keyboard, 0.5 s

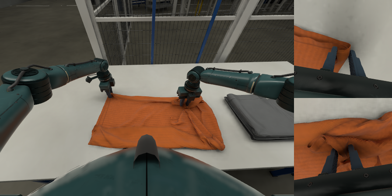R 217 515 418, -1 100 1, 99 1 10, 26. L -233 520 501, -1 100 0, -3 0 100, 28. Base. Head 0 48. Camera 1342, 0 74 67, 100 0 0

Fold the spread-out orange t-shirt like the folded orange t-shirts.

R> d3 r1 x15 L> r1 s1 x17
